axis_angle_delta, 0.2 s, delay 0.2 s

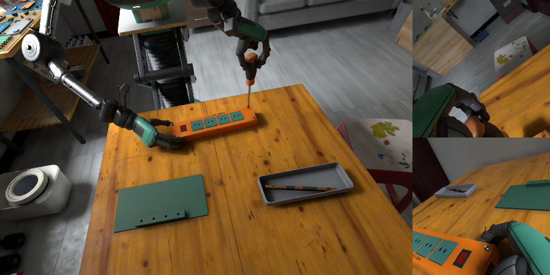R 475 31 705, -24 80 -55, 96 28 -1, 68, tips 15 7 125, 24 91 125, 6 90 125, -10 43 56, -22 42 51. L 439 295 893, -8 3 -100, 11 -99 -4, 24, tips 16 -28 124, 23 -65 125, 6 -68 126, -10 -43 56, -21 -38 54. Base. Camera 969 127 1237, -64 1 -77, 13 99 -10

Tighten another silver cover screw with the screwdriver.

right position: 0.0 0.0 0.0; rotation: -0.14 0.28 0.95 0.2; gripper: 5.4; thumb: 0.2 2.9 -0.3; index: -0.1 -1.6 0.0; middle: 0.0 -1.5 -0.2; ring: 0.0 -0.1 0.0; little: 0.0 0.0 0.0
left position: 0.0 -0.1 -0.2; rotation: 0.00 0.00 -1.00 15.2; gripper: 0.9; thumb: 0.1 -2.7 -0.9; index: -0.2 1.2 -0.4; middle: 0.0 1.5 -0.6; ring: 0.0 0.0 0.0; little: 0.1 0.0 0.0
